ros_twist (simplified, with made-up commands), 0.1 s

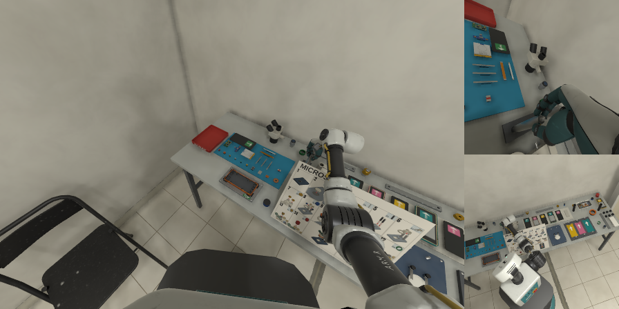R 633 -321 159, 1 0 -100, 97 25 1, 13, tips 15 31 124, 24 58 126, 6 61 125, -10 40 65, -22 39 59. Base. Camera 70 4 783, 65 7 -76, 10 -99 0

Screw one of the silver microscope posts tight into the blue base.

twist: {linear: {x: 0.000, y: 0.000, z: 0.000}, angular: {x: 0.00, y: 0.00, z: 0.00}}
gripper: {position: 0.000}
thumb: {thumb_x: 0.000, thumb_y: 0.000, thumb_z: 0.000}
index: {index_x: 0.000, index_y: 0.000, index_z: 0.000}
middle: {middle_x: 0.000, middle_y: 0.000, middle_z: 0.000}
ring: {ring_x: 0.000, ring_y: 0.000, ring_z: 0.000}
little: {little_x: 0.005, little_y: 0.005, little_z: -0.013}
cmd_vel: {linear: {x: 0.000, y: 0.000}, angular: {z: 0.00}}
